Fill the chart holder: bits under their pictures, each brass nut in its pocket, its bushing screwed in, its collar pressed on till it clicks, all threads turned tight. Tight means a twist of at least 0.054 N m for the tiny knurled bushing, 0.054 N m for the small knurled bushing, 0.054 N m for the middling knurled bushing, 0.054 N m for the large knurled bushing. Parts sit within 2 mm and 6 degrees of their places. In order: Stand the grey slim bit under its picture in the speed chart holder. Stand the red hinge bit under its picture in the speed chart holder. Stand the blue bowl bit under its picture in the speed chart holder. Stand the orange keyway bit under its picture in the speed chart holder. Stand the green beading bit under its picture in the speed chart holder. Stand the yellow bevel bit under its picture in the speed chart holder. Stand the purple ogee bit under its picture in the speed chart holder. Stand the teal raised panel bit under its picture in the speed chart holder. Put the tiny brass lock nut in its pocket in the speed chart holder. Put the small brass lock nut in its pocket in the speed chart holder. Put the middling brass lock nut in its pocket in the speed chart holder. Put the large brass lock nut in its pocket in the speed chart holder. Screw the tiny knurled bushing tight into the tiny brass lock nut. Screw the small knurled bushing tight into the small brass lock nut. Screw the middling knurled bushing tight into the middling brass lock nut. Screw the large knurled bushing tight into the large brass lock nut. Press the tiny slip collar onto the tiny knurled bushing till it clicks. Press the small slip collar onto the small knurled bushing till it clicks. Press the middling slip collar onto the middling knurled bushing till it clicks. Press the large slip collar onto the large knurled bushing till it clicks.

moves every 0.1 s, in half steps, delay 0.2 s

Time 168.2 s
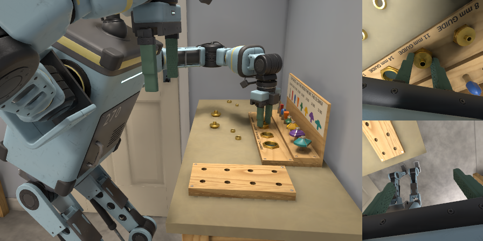C520 R491527375500600500475500403110e446507322 L569593490500600499579501561032e530537556

L500502500500500500506
hold
hold
L500498500500474500500
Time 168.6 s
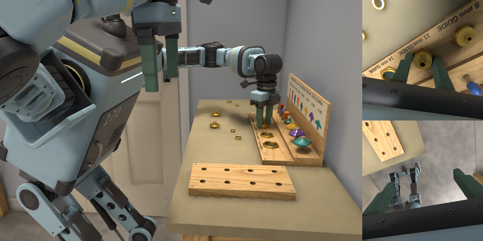C520 R491527375500600500475500403110e446507322 L569593490499600499579501561038e530537556

L500498500500430500500e500494500
L500500500500400500500
L500500500500388500500
L500502500500388500500e500498500
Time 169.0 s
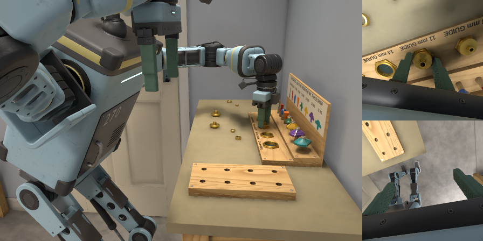C520 R491527375500600500475500403110e446507322 L569593490499600499555501584038e530537556

L500498500502388499500
L500498500502388499500
L500500500500388500500e500500500
L500500500500390500500
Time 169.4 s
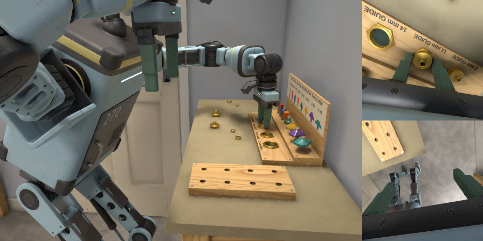C520 R491527375500600500475500403110e446507322 L569593490500600499475501597038e530537556

L500500500500388500500
L500500500500388500500e500498500
L500500500500386500500
L500498500500388500500
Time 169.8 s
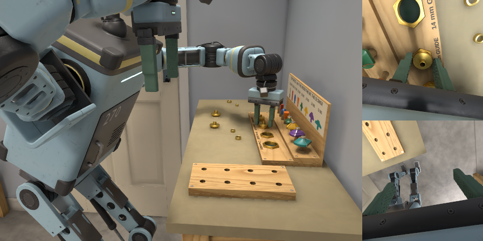C520 R491527375500600500475500403110e446507322 L569593490499600499412500547038e530537556

L500500500500388500500e500496500
L500500500500388500500
L500500500500388500500
L500500500500388500500
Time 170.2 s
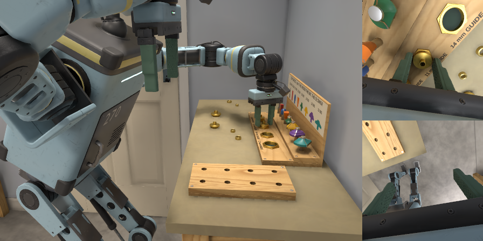C520 R491527375500600500475500403110e446507322 L569592490500600499406499466038e530537556

L500500500500388500500e502498499
L500500500500388500500
L500498500500388500500
L500498500500388500500e500498500
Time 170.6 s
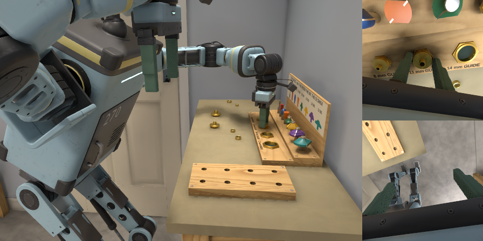C520 R491527375500600500475500403110e446507322 L569593490499600499462499408038e530537556

L500502500500388500500
L500500500502388499500
L500500500500388500500e500498500
L500500500500388500500
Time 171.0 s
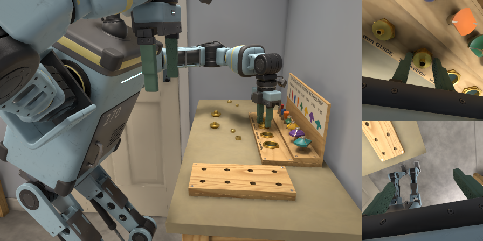C520 R491527375500600500475500403110e446507322 L569593490500600499543499410038e530537556

L500500500500388500500
L500500500500388500500e500498500
L500500500500388500500
L500498500500412500500
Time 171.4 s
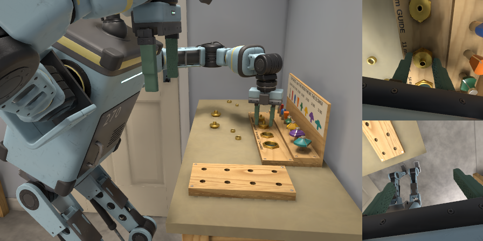C520 R491527375500600500475500403110e446507322 L569593490499600499596500470038e530537556

L500500500500458500500
hold
hold
L500500500500500500490
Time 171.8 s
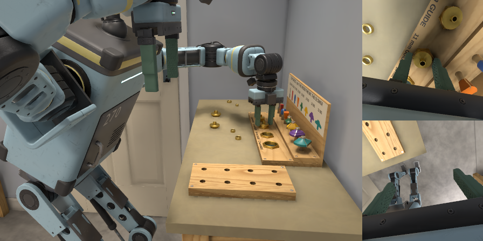C520 R491527375500600500475500403110e446507322 L569592490499600499598501520038e530537556

hold
hold
hold
L500500500500508500500
L500500500500546500493
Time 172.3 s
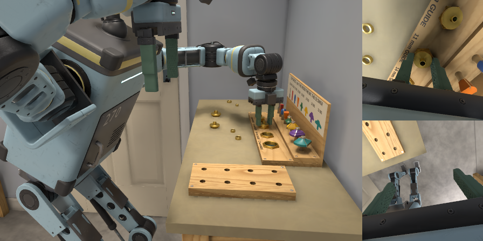C520 R491527375500600500475500403110e446507322 L569592490499600499598501520033e530537556

L500500500500588500504e500496500
L500500500500608500500
L500500500500610500500
L500500500500612500500e500498500
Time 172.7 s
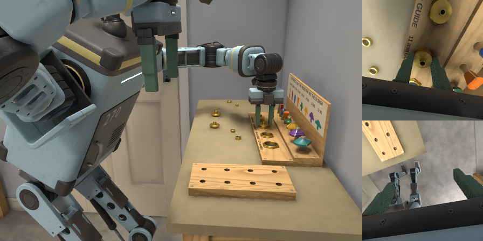C520 R491527375500600500475500403110e446507322 L569592490499600499599501487032e530537556

L500500500500614500500
L500502500500612500500
L500502500500610500500e500498500
L500502500500612500500
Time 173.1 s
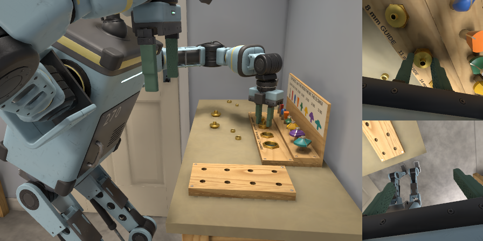C520 R491527375500600500475500403110e446507322 L569592490500600499557499418033e530537556

L502502499500614500500
L502502499500612500500e500498500
L502502499500612500500
L502502499500610500500
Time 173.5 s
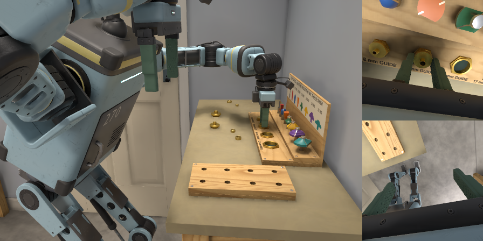C520 R491527375500600500475500403110e446507322 L569592490500600499478499402033e530537556

L502502499500612500500
L502502499500612500500e500496500
L502502499500612500500
L500502497500612500500
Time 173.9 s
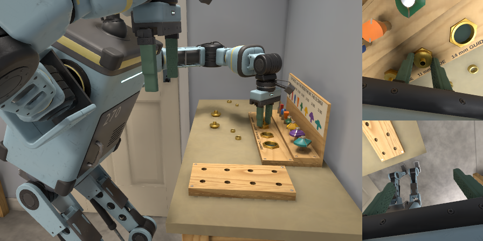C520 R491527375500600500475500403110e446507322 L569592490500600499413499451033e529537556

L499502498500612500500
L499502498500612500500e500498500
L499502498501614502500
L499502498501612502500
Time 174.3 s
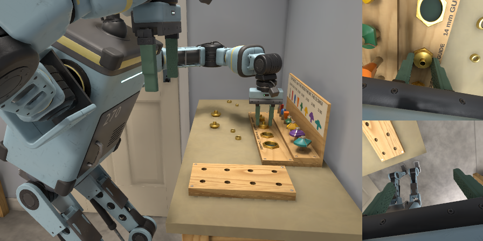C520 R491527375500600500475500403110e446507322 L569593490500600499405500530033e529537556

L499502498498612501500e500500500
L499502498498612501500
L500502500500612500500
L500502500500610500500e500498500
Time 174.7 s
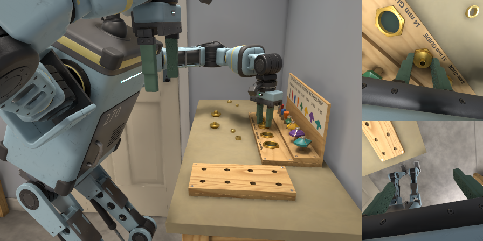C520 R491527375500600500475500403110e446507322 L569593490500600499459501591033e530537556

L500502500500612500500
L500502500500612500500
L500502500501604502500
L500502500501566502500
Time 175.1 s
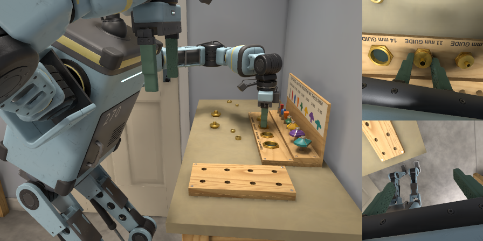C520 R491527375500600500475500403110e446507322 L569593490500600499540501592033e529537556

L500502500500524500500
hold
hold
L500502500500500500510
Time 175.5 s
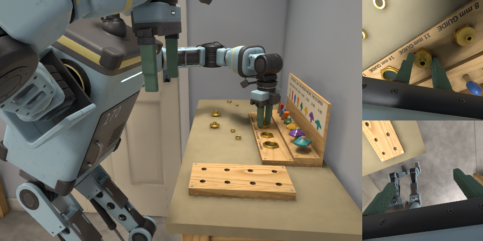C520 R491527375500600500475500403110e446507322 L569593490499600499579501561033e530537556

L500502500500500500506
hold
hold
L500498500500474500500e502492499
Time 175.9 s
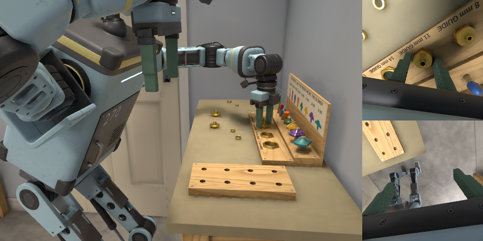C520 R491527375500600500475500403110e446507322 L569593490499600499579501561040e530538556

L500498500500432500500
L500500500502402499500
L500500500502394499500e498498501
L500500500500394500500
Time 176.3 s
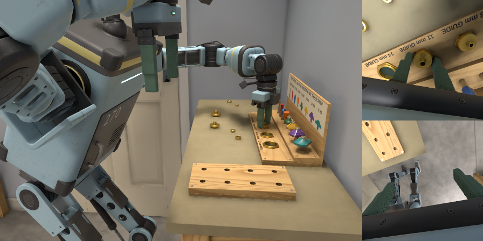C520 R491527375500600500475500403110e446507322 L569593490499600499563501578039e530537556

L500500500500392500500
L498502501500390500500e500500500
L500500500500392500500
L501498502500392500500
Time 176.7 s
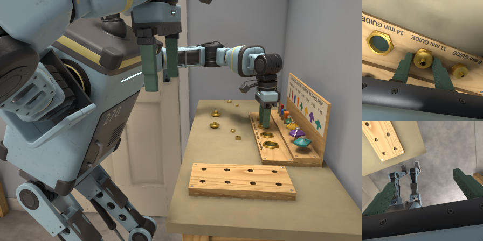C520 R491527375500600500475500403110e446507322 L569593490499600499489501599039e530537556

L500500500500392500500e502498499
L500500500502392499500
L500500500502394499500
L500500500500392500500e500498500
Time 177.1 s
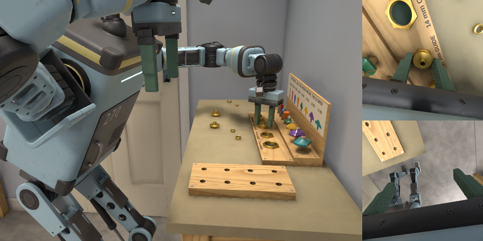C520 R491527375500600500475500403110e446507322 L569593490499600499421500561039e530537556

L500500500500392500500
L500498500500394500500
L500500500500392500500e500500500
L500502500500392500500
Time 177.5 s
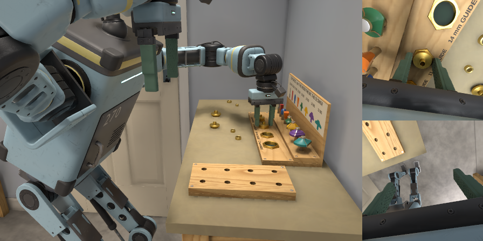C520 R491527375500600500475500403110e446507322 L569593490499600499400499495039e530537556

L500500500500392500500
L500500500500392500500e500498500
L500500500500392500500
L500500500500394500500
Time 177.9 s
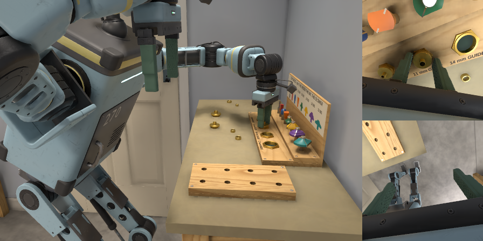C520 R491527375500600500475500403110e446507322 L569593490499600499433499425039e530537556

L500500500500392500500e500498500
L500498500502392499500
L500498500502392499500
L500502500500392500500e500500500
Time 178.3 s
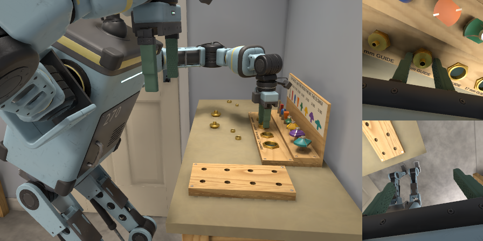C520 R491527375500600500475500403110e446507322 L569593490499600499517499402039e530537556

L500500500499392498500
L500500500499392498500
L500502500500392500500e500500500
L500500500500416500500
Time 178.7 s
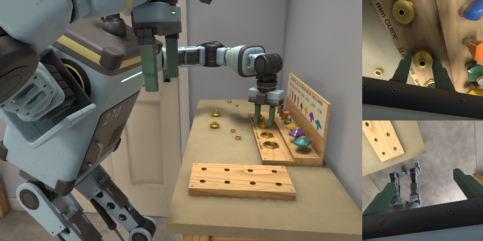C520 R491527375500600500475500403110e446507322 L569593490499600499577500436039e530537556

L500498500500460500500
L500500500500490500500
hold
L500500500
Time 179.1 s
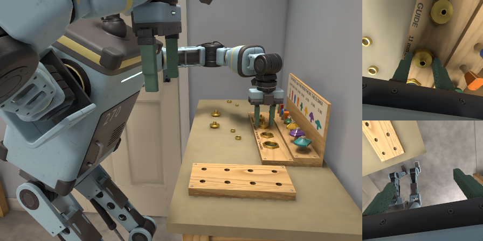C520 R491527375500600500475500403110e446507322 L569593490500600499600500499039e530537556

L500500500500500500490
hold
hold
hold
L500500500500508500500
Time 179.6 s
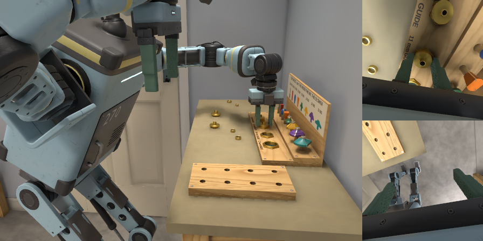C520 R491527375500600500475500403110e446507322 L569593490500600499600500500033e530537556

L500500500500542500493
L500500500500578500504
L500500500500596500500e500496500
L500500500500600500500
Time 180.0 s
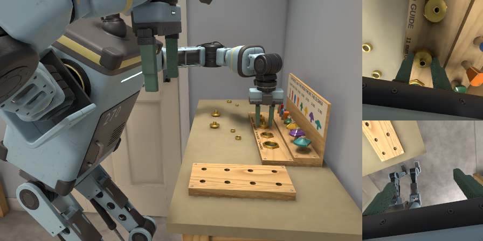C520 R491527375500600500475500403110e446507322 L569593490500600499598500479033e530537556

L500500500500600500500
L500500500500598500500
L500500500500598500500e502496499
L500500500500600500500
